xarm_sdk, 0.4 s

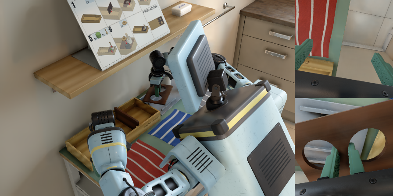R 588 -134 86, 0 1 -100, -43 90 0, 17. L 328 407 194, 0 0 -100, 0 100 0, 110. Base. Camera -299 819 1052, 57 -56 -61, -72 -69 -4
right.set_servo_cartesian([587.8, -134.3, 86.1, 179.7, 0.4, -154.3])
right.set_gripper_position(129)
left.set_servo_cartesian([328.2, 406.8, 193.8, 180.0, 0.0, -180.0])
left.set_gripper_position(850)
base.move(0.0, 0.0, 0.0)

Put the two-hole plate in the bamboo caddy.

right.set_servo_cartesian([587.9, -110.7, 89.4, 180.1, 0.7, -141.5])
right.set_gripper_position(64)
